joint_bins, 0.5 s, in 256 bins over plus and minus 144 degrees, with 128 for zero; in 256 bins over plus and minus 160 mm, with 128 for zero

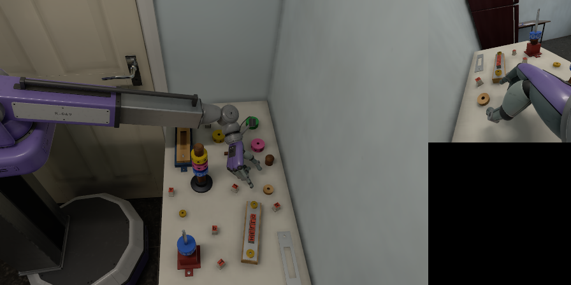R joints -1 73 238 -59 -74 159, 805 -166 55, 60 -40 -70, -56 -83 0, 39, tips 15 8 122, 15 87 123, 6 36 87, -9 31 78, -18 32 70. Torso joints 710. Base. Camera 590 -755 982, 8 63 -77, 99 -15 -2

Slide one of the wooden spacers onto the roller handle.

128 128 129 128 128 128 105 128 128 128 128 128 128 128 128 128 128 128 128 128 128 128 128 128 128 128
